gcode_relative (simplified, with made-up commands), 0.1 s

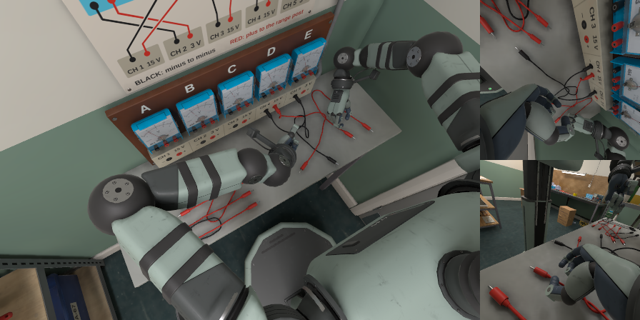R 398 -306 36, -55 -21 -81, -36 93 0, 12, tips 14 23 90, 14 56 91, 5 37 62, -9 34 55. L 412 -83 166, 48 -88 -6, -2 -8 100, 11, tips 14 -23 90, 15 -56 91, 5 -36 63, -9 -34 55. Base. Camera 195 201 762, 33 -18 -93, -49 -87 -1

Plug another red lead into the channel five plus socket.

T1 G91 G1 X-6.2 Y-0.2 Z-5.5 A0.0 B0.0 C0.0 S11.8
T2 G91 G1 X0.0 Y0.0 Z0.0 A0.0 B0.0 C0.0 S11.0
